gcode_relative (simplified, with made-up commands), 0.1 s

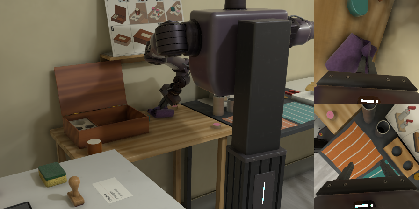R 410 -421 963, 9 19 -98, 90 -44 0, 81. L 654 26 839, 54 32 -78, 71 32 63, 7. Camera -1015 701 1426, 89 -35 -30, -37 -93 -1

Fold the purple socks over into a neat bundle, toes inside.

T2 G91 G1 X2.6 Y1.3 Z1.1 A0.0 B-0.2 C0.1 S25.6
